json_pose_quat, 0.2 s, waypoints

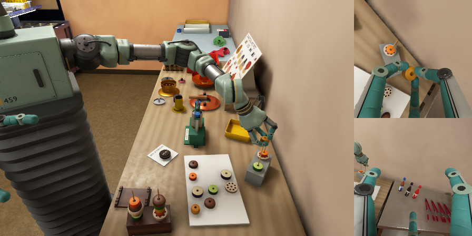R 500 -5 506, 63 77 -7, 76 -63 -14, 142, tips 0 -82 147, 71 41 147, -71 41 147. L 475 716 221, 36 50 -79, 55 57 61, 21, tips 0 12 141, 22 -6 145, -20 -6 145. Base. Camera 886 129 764, -73 38 -57, 47 88 -2
{"right": {"position": [0.500, -0.005, 0.506], "rotation": [0.334, -0.681, -0.269, -0.593], "gripper": 0.142, "thumb": [0.000, -0.082, 0.147], "index": [0.071, 0.041, 0.147], "middle": [-0.071, 0.041, 0.147]}, "left": {"position": [0.475, 0.716, 0.221], "rotation": [0.081, 0.342, 0.883, 0.313], "gripper": 0.021, "thumb": [0.000, 0.012, 0.141], "index": [0.022, -0.006, 0.145], "middle": [-0.020, -0.006, 0.145]}, "base": [0.000, 0.000, 0.000]}

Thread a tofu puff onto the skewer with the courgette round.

{"right": {"rotation": [0.335, -0.681, -0.268, -0.594]}, "left": {"position": [0.475, 0.715, 0.211], "gripper": 0.006, "thumb": [0.000, 0.011, 0.141], "index": [0.006, -0.004, 0.139], "middle": [-0.005, -0.003, 0.139]}}
